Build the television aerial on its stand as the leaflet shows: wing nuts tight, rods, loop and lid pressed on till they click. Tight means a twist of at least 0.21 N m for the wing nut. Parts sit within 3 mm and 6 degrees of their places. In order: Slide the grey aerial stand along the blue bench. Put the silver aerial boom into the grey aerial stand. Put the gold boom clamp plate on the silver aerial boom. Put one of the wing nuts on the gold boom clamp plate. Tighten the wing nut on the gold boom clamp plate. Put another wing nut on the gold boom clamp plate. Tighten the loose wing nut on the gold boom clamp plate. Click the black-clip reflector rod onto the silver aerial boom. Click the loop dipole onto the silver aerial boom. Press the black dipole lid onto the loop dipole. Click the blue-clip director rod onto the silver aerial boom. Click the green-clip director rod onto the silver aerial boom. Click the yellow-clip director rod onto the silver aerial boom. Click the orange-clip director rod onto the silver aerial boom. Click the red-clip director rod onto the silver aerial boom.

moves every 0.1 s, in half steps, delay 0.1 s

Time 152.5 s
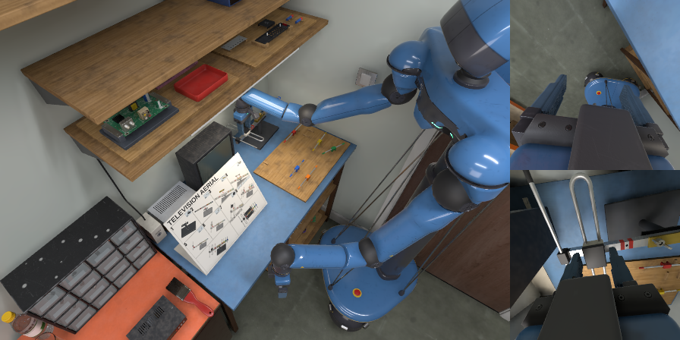C551 R481763531499600501555500584048e554718500 L515786348500600500496500600094e592749358

R515470496503490507500
R523478496505486509500
R525480494505482509500
R526482492505482509500
R528490492505482509500
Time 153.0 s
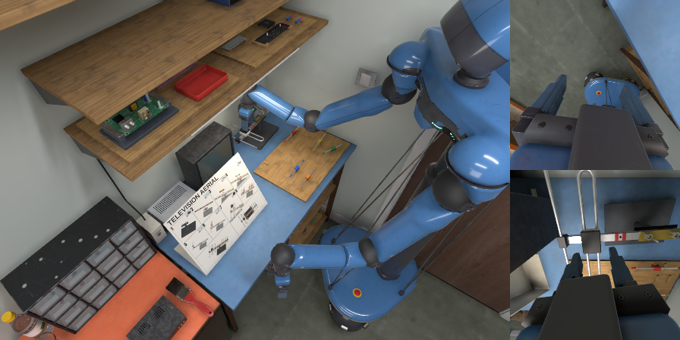C551 R486757529492600504544500590048e559724498 L515786348500600500496500600094e592749358

R532498491507482507500
R532500491507482507500
R532502489507482507500
R545508485507476507500
R556516479509468506482
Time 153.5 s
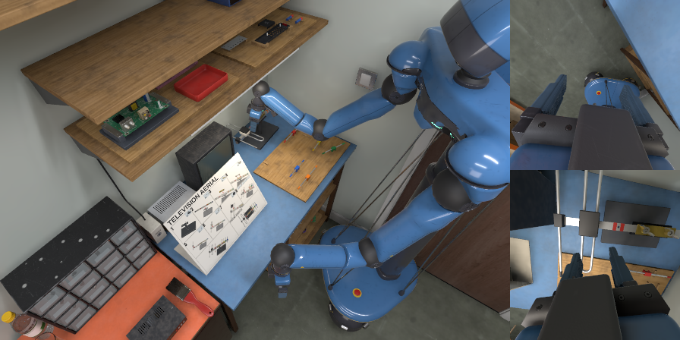C551 R494757527483598508527497596048e568734494 L515786348500600500496500600094e592749358

R561520476510466504500
R561522472510466504500
R559526471510466502500
R558528469509466497500
R556528469507466495500
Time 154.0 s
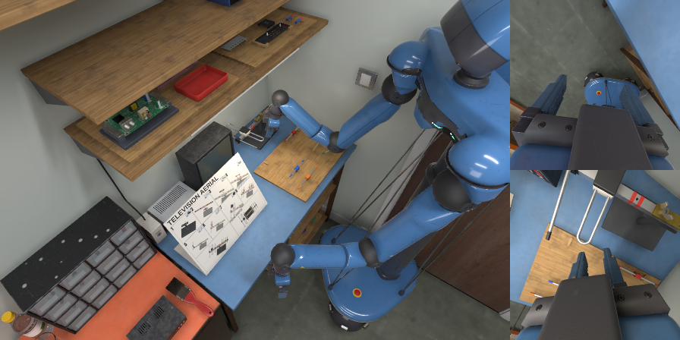C551 R513764518477597510492488599030e589749485 L515786348500600500496500600094e592749358

R554530466507466495500
R553532464505466495500
R553532462505466493500
R553530460504466490500
R552532458504466490500
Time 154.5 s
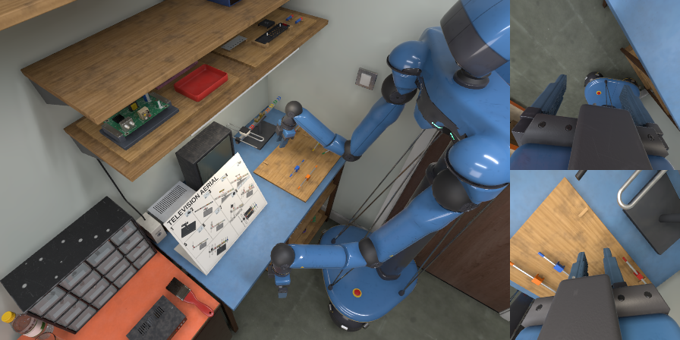C551 R528772508480598508459484590030e604754478 L515786348500600500496500600094e592749358

R548534457504466490500
R548536457502464490500
R544538457500464490500
R541538458500466490500
R534538463500470488500
